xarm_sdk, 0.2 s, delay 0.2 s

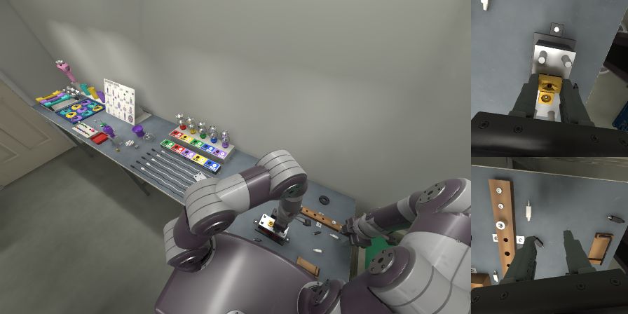R 356 -330 129, 0 1 -100, -99 -15 0, 42. L 308 -60 106, 0 0 -100, -99 13 0, 34. Base. Camera 14 28 867, 60 26 -76, 39 -92 0
right.set_servo_cartesian([356.0, -330.4, 128.9, -179.9, 0.5, -81.1])
right.set_gripper_position(378)
left.set_servo_cartesian([307.5, -60.3, 105.8, -179.8, -0.1, -97.3])
left.set_gripper_position(304)
base.move(0.0, 0.0, 0.0)

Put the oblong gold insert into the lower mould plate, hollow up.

right.set_servo_cartesian([356.1, -330.3, 128.9, -179.9, 0.4, -81.1])
left.set_servo_cartesian([307.5, -59.6, 102.3, -179.8, -0.1, -97.3])
left.set_gripper_position(0)
base.move(0.0, 0.3, 0.0)
